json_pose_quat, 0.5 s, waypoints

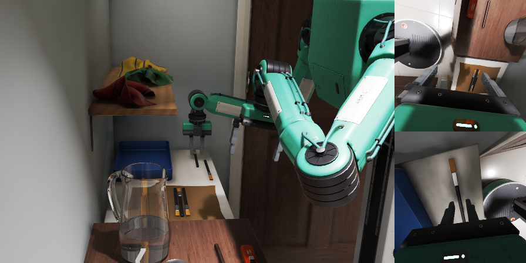R 465 -436 35, 0 0 -100, -100 3 0, 28. L 374 131 234, 18 0 -98, 98 0 18, 110. Base. Camera 640 1175 618, -10 -95 -30, -99 10 2
{"right": {"position": [0.465, -0.436, 0.035], "rotation": [0.001, -0.697, 0.717, 0.001], "gripper": 0.028}, "left": {"position": [0.374, 0.131, 0.234], "rotation": [0.062, 0.703, 0.706, 0.063], "gripper": 0.110}, "base": [0.000, 0.000, 0.000]}

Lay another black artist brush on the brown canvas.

{"right": {"position": [0.465, -0.440, 0.031], "rotation": [0.000, -0.697, 0.717, 0.000]}, "left": {"position": [0.374, 0.132, 0.234], "rotation": [0.064, 0.704, 0.705, 0.062]}}
